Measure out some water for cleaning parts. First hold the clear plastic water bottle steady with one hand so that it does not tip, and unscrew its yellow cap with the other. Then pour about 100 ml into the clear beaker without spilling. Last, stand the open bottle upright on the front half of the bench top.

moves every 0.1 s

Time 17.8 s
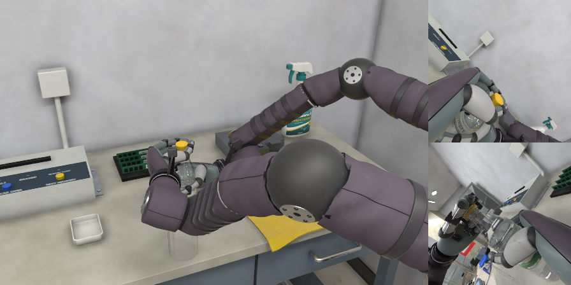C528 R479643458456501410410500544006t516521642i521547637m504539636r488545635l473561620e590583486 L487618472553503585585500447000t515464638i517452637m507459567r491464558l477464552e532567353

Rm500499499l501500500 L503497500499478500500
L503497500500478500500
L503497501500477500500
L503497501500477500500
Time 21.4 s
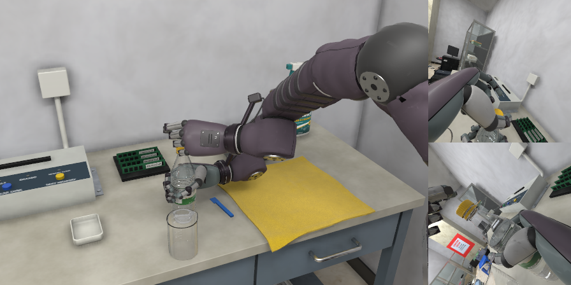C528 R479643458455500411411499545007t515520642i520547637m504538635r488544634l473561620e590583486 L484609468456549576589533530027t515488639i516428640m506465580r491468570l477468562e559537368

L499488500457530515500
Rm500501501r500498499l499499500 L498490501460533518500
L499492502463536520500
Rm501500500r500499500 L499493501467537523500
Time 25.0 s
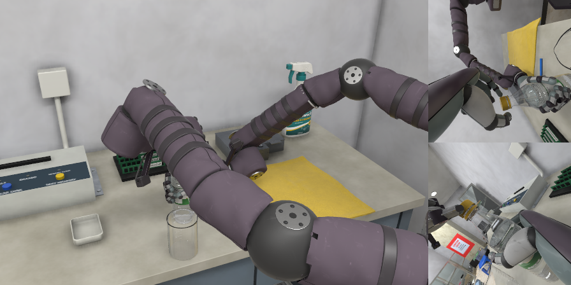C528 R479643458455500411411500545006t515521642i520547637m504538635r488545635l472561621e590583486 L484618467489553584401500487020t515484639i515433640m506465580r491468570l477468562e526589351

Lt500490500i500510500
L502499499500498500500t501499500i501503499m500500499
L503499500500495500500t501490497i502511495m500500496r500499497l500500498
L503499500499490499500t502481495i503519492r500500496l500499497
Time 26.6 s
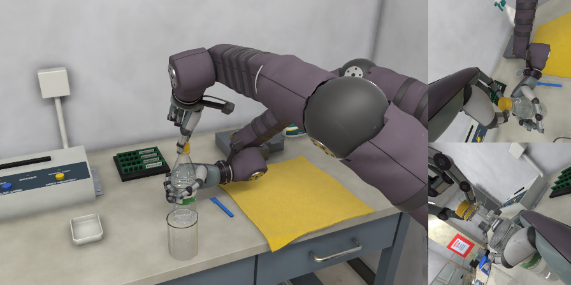C528 R479643457455500411411499545007t515520642i520547637m504538635r488544633l473560620e590583487 L485617468476597503491501400013t513479639i516439640m507463566r491464557l477464552e544551364

Rt500515498r500499500l501499500 L498497501502449484500t506477494m500499499r500499500
Rr500501501 L498498500504451484500
L499498499506453485500
Rr500499500l500499500 L500499498505456490500
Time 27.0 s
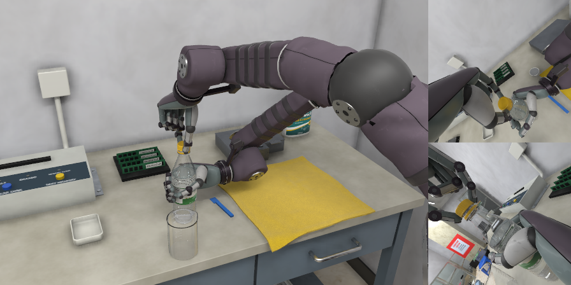C528 R479643458455500411411499545006t515521641i520547637m504538635r488545634l473561620e590583487 L484617468496600498548500412013t514479639i516439640m507462565r491464557l477464552e553546372

L501499499503459496500
L503499500501458499500
L503499500501454500500
L503499499504451499500
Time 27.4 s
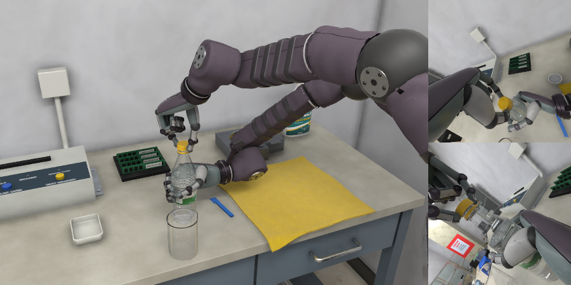C528 R479643458455500411411499545006t515521641i520547637m504538635r488545634l473561620e590583487 L484617468501600500585500447013t515479639i516439640m507462565r491463557l477464552e564542382

L502498498507449498500e528508533
L503499497512449498500
L503499497515449500500
L505499497516449503500
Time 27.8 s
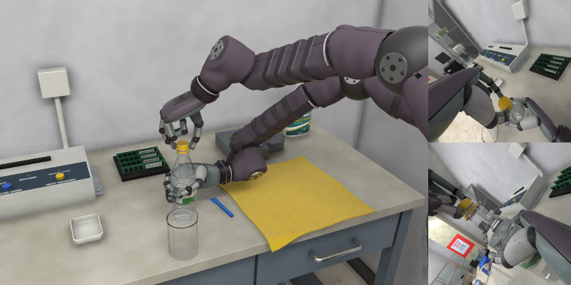C528 R479643458455500411411500545006t515521641i520547637m504538635r488544634l473561620e590583487 L484617468499599513600500504013t515479639i516439640m507462565r491463557l477464552e574544392

L507499497517449505500
L507500498518450508500
Rt500514499m501499499l500498500 L508500498519451512500
L509501499519453517500
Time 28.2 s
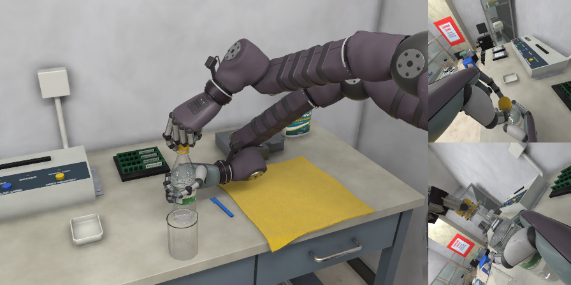C528 R479643458455500411411500545006t515521641i520547637m504538635r488544634l473561620e590583486 L485617468479594528580500559013t515479639i516439640m507462565r491463557l477464552e584548401

L509502501518456520500
L507501502512463516500
L505500502506471509500
L503499502502481503500
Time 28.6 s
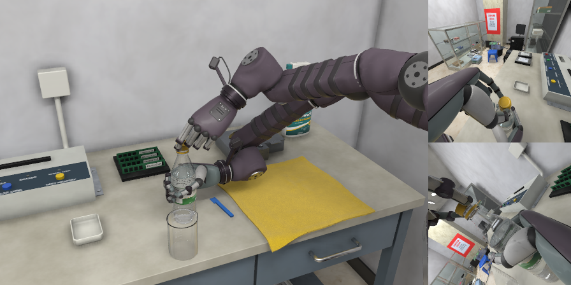C528 R479643458455500411411500545006t516521642i520547637m505537634r488544634l472560621e590583486 L486617468450583525545500589013t516478639i516439640m507462565r491463557l477464552e591559410

L502499501501488501500
L502496501
L502493500
L501489500
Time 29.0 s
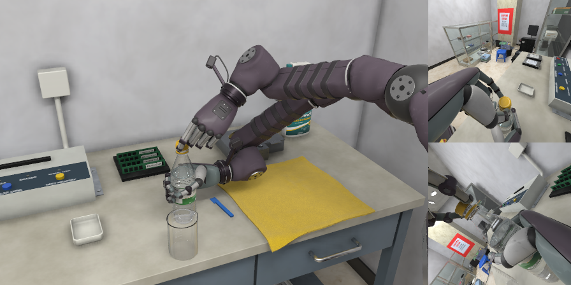C528 R479643458455500411411500545006t516521642i520547637m505537634r488544634l472560621e590583486 L486616468447582520536500593013t516478639i516439640m507462565r491463557l477464552e588564412

L501487500
hold
hold
L501498499t502485497i501515495l500500499
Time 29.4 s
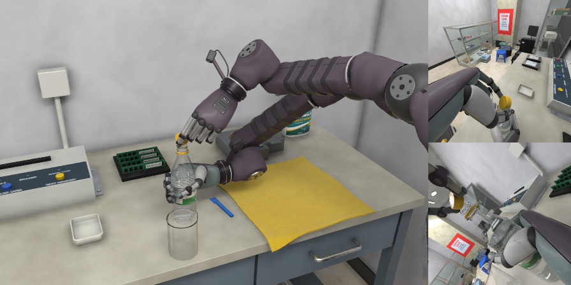C528 R479643458455500411411500545006t516521642i520547637m505537634r488544634l472560621e590583486 L485613468447582520536500593012t518478639i516439640m507462565r491463557l477464552e587563411

Lt501492498i500509497
hold
hold
Lt499491498
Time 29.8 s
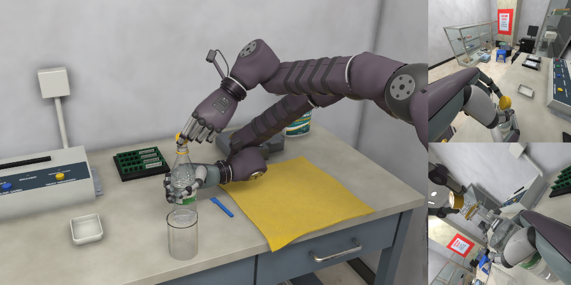C528 R479643458455500411411500545006t516521642i520547637m505537634r488544634l472560621e590583486 L486613468447582520536500593013t519479639i515438640m507462565r491463557l477464551e588563411

L499497496500501500500
L496493492499504499500
Rl501498499 L490490485498510497500
L483491477497518494500
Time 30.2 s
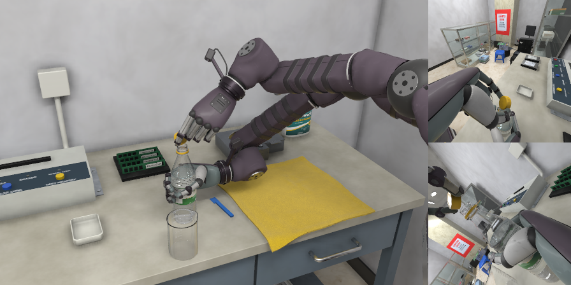C528 R479643458455500411411500545006t516521642i520547637m505537634r488544634l473560620e590583486 L484612467449583522540501592013t518479639i515438640m507462565r491463557l477464551e588560410

L478495472496525492500
L476498469494529491500t499489498i502511496
L476499469493530491500t499487498i502513496
L476500470492530492500t499485497i502515495
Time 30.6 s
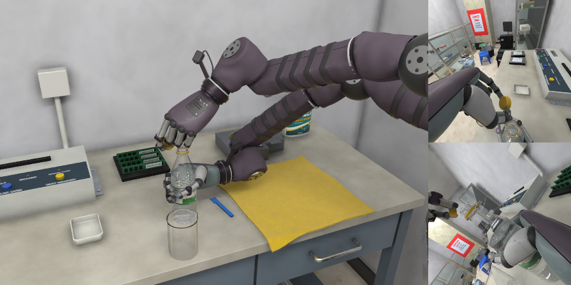C528 R479643458455500411411500545006t516521642i520547637m505537634r488544634l473560620e590583486 L477611458466589530567501575013t517479639i515439640m507462565r491463557l477464551e585547400

Rm499501500r500498499l499499500 L475500471492530493500t500482496i502517493
L475501471491529494500t501480495i502520492
Ri499489496m500499500r500499500l500499500 L475502472491529494500t501478494i502522491
Rt499514499m500499501r500500501 L476504472490529495500t501481495i502518493
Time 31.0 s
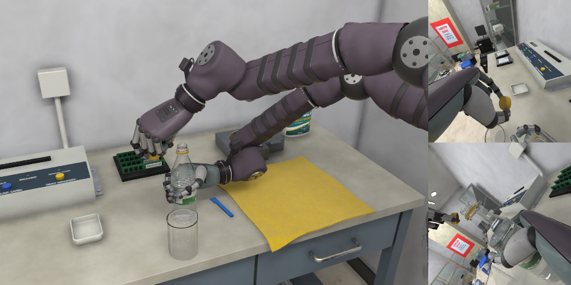C528 R479643458455500411411500545006t516521642i520547637m504538634r488544634l472560620e590583486 L469612448484595528588501547013t516478639i515439640m507462565r491463557l477464551e576540389

L477508474490530496500t501479495i503520492
Rt499515498i500488495m500501501 L479512476490530497500t501478495i503521492
Rr500501500 L482518479490530498500
L484522483490530499500t500481495i502519492
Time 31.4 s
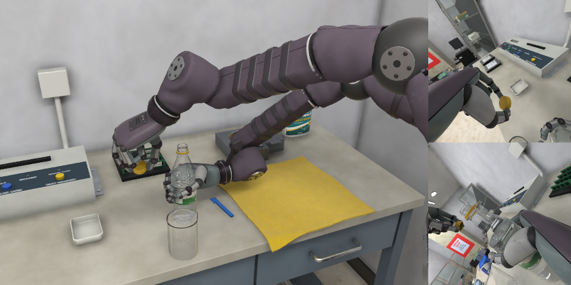C528 R479643458455500411411500545006t516521642i521546636m505538636r488545635l472560620e590583487 L462617440497598519599500513012t516478639i515439640m507462565r491463557l477464551e565539379

Ri499490497m500499499r500499499 L488527487490530500500t501479494i503522491e470511478
Rr500497498 L492530491490530501500e472513482
L496532495490529502500e476514486
L499534499490529503500e478515490
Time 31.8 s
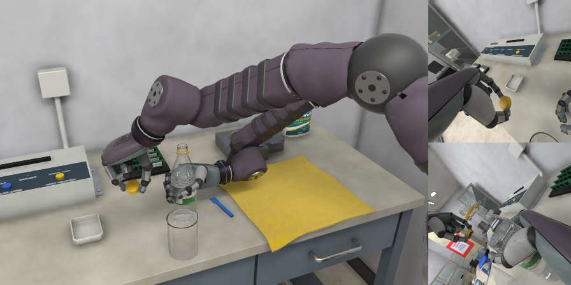C528 R479643458455500411411500545006t516521642i521547637m505538635r488544634l472560620e590583486 L459627436501600507597500477012t516478639i516439640m507462565r491463557l477464551e556543373

L501534501490530504500e480515491
L502534501490530505500e481516492
L502540500492526505500e484518497
L502549500495518504500e486522507
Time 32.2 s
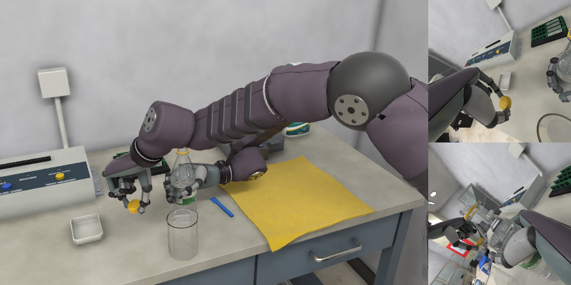C528 R479643458455500411411500545006t516521642i521547637m505538635r488544634l472560620e590583487 L459639436496600494584500445012t516478639i516439640m507462565r491463557l477464551e550547370

L501555499498510502500e490524515
L501556499499504501500e493526520
L501549499t500485497i501515495
L502541499t500492498i500509497
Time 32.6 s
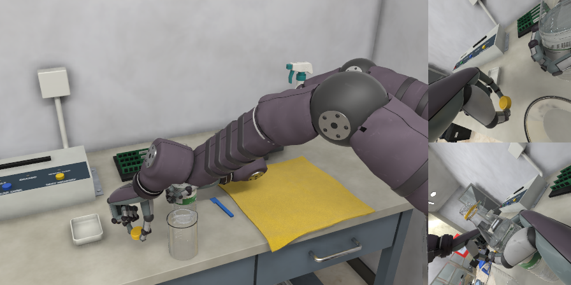C528 R479643458455500411411500545006t516521642i521547637m505538635r488544634l472560620e590583487 L459658436494600492578500438012t516478639i516439640m507462565r491463557l477464551e547555376

L501530499
L501520499
L500511499
Rt499514499i498489495l501499500 L501505499
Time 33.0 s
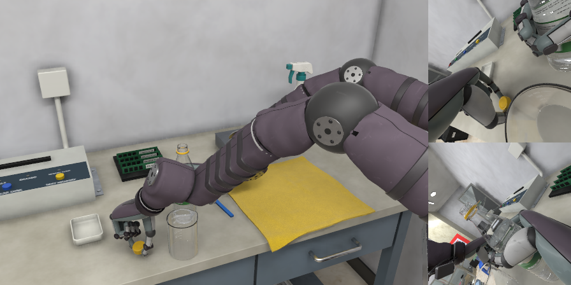C528 R479643458455500411411500545006t516521642i521547637m505538635r488544634l472560620e590583487 L459667436494600492579500438014t516479639i515439640m507462565r491463557l477464551e547560380

hold
hold
hold
Rt499514499i500491497l500498500 L501499499t500495500i500505499
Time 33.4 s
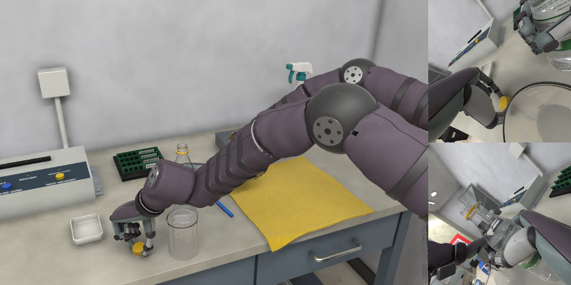C528 R479643458455500411411500545006t515520642i519546636m505538635r488544634l473560620e590583487 L459667436494600492579500438014t516479639i515439640m507462565r491463557l477464551e547560381

L501498499t500501500i500501500
L501497499t500502500i500498500
R501498499 L501496499t500504500i500496500
R501492499 L501492499t500510500i500489500m500501503r500502503l500501503
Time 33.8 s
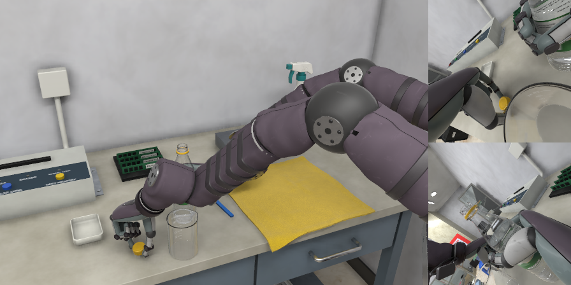C528 R479643458455500411411500545007t515520642i520547637m505538635r488544634l472560621e590583487 L459667436494600492579500438018t516482639i515436640m507462565r491463557l477464551e547560381

R500484499 L501486499t500511500i500487500m500502508r500502506l501503506
R499470499504500501500 L501473499501500501500m500503509r500502506l501504507
R497463499508500502500t501516498i499489496m500498498r500500501 L501461497502500502500t499503500m500501509r500501507l500502507
R496469499514500504500t501515498i499490496m500499498r501499500 L502452491505500505500m500500506r500502506
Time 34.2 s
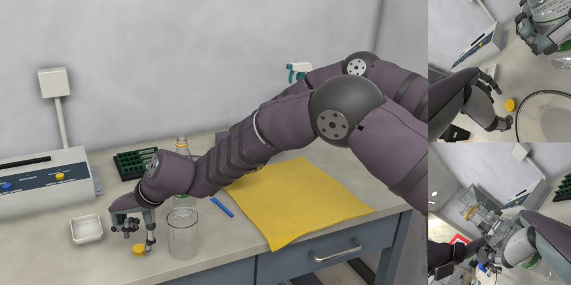C528 R478636458455503411411498545007t514520642i520547637m504537634r488544634l472560621e591577486 L459660436493600493579501438033t515493639i515424640m507465575r491466565l478468559e549555378

R495483499518500505500t501516498i499489496m500499499r500500501 L503450483509500508500m500499504r500502505l500500503
R495496499521500505500 L503454472511500510500m500500502
R495501500522500505500m500501501r500499499 L503457462513500512500l500500501
R495503500523500505500r500500499 L501460452514500513500r500500501
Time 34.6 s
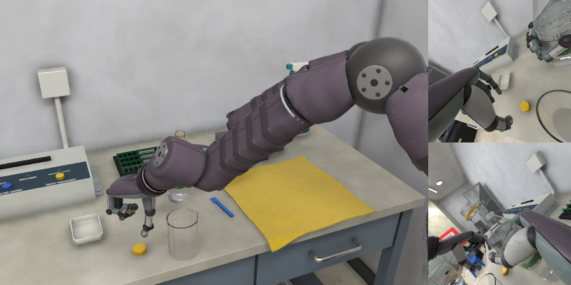C528 R476634458454519413411482543005t515521642i520547637m504537634r488545635l472560621e592572484 L459643429482598505577517439033t515493640i515423640m507465579r491468569l478468562e560543379

R495504500523500506500 L501461446514500513500
R495506500523500506500r500499500 L501463443514500513500
R496507500523500505500t501513499i500490496m500500501r500498499l500499500 L501464443514500513500
R496509500523500505500e494497493 L501467447513500512500e504482474
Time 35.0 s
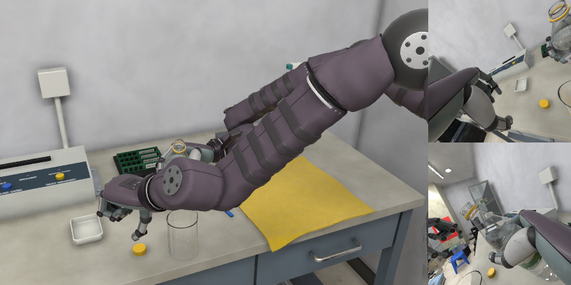C528 R474638459452538421413466536006t515521642i520547637m504538634r488544634l472560621e591571483 L458630411467592521573539444033t515493640i515423640m507465579r491468570l478468562e567534374

R496510501522500505500t500514499r500499500l500498500e494498493 L501471454512500511500
R496512501522501506500m500501500r501498500e494501495 L501479465509500508500
R495513502522501506500r500499500l500497499 L501486477506500505500
R496514501523500506500m500499500r500500501 L501492488503500503500
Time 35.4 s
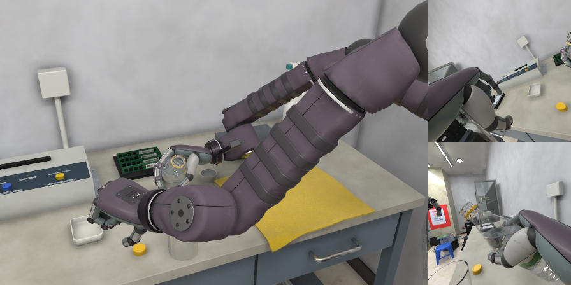C528 R472643460449554433416452526007t515520642i521546637m504538635r488544634l472560621e589570481 L458621399457584532568554449033t515493640i515423640m507465579r491468570l478468562e568530367

R496515502523500505500
R496515502521500505500
R497513502518500504500m500501500r500500499 L501499499
R498510501514500503500
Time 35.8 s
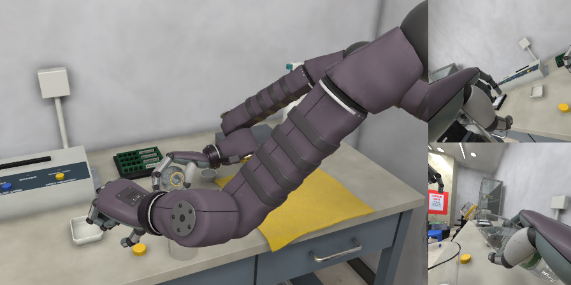C528 R470649461445565448419442512007t515520642i521546637m504538635r488545635l472560620e588571480 L458621397456584533567555450033t515493640i515423640m507465579r491468570l478468562e568530366

R499506501510500502500
Rm500499499r500498499l500499500
hold
hold
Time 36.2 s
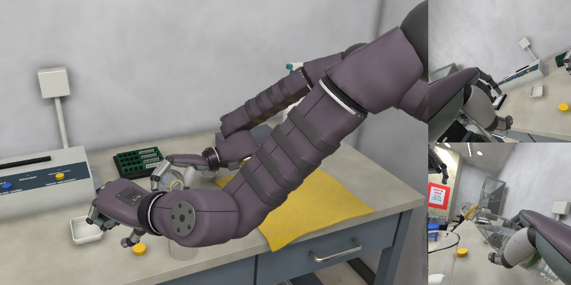C528 R470652462444568453421440508007t515520642i521546637m504538635r488544634l472560620e588572480 L458621397456584533567555450033t515493640i515423640m507465579r491468570l478468562e568529366

L501499499
Rr500500501
R501499499501500500500
R501501499503500501500
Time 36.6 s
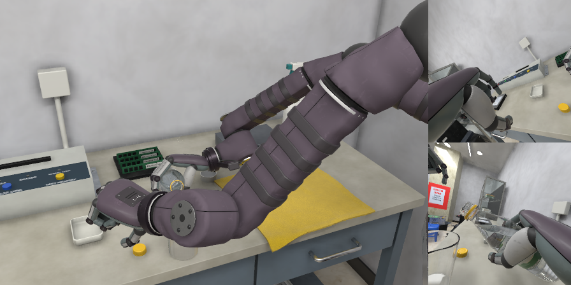C528 R470652462444568453421440508007t515520642i521546637m504538634r488545635l472560620e588572480 L458621397456584533567555450033t515493640i515423640m507465579r491468570l478468562e568529366

R502503499505501501500
R503507496509501502500
R504508494511502503500
R504504494513501503500t502526493i497479493m501493500r501496498l500498500
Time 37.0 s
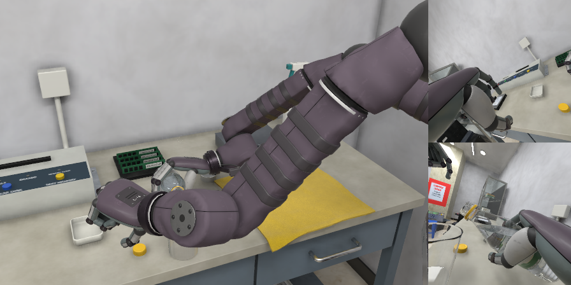C528 R470654461442570459422437504007t515520642i521546637m504538634r488545635l472560620e588573481 L458621397456584533567555450033t515493640i515423640m507465579r491468570l478468562e568529366

R503497498513501503500t503535485i496474491
R501491500511500503500
R501491501509500502500t503530489l500498499
R501493500506500501500
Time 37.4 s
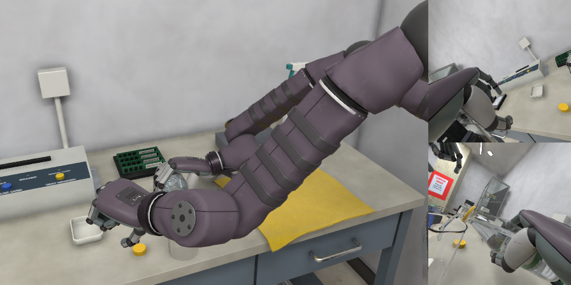C528 R470654462439573469424435496000t515525637i521541638m505532635r489542633l472558620e589571481 L458621397456584533567555450033t515493640i515423640m507465579r491468570l478468562e568529366

R501495500504500501500
R501496500503500500500
R501496500503500500500
hold
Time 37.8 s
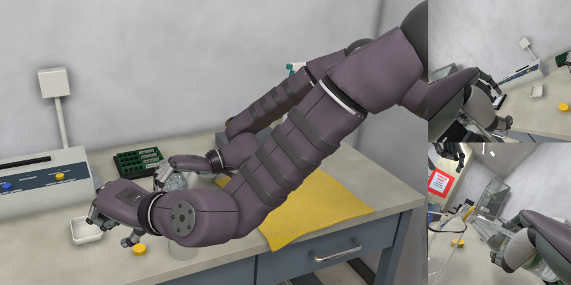C528 R470653462438573471425434494000t515525637i521541638m505532635r489541633l472557620e590570481 L458621397456584533567555450033t515493640i515423640m507465579r491468570l478468562e568530366

R501497500503500500500
R501497500
R501496500503500501500
hold
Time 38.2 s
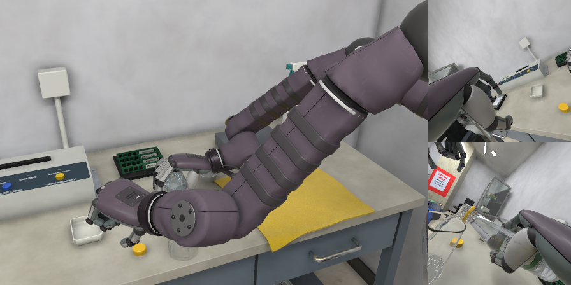C528 R470652463438574473425434492000t515525637i521541638m505532635r489541633l472557620e590569481 L458621397456584533567555450033t515493640i515423640m507465579r491468570l478468562e568530366

R501496499502500501500
R501496499502500500500
R501496499503500500500
R501496500
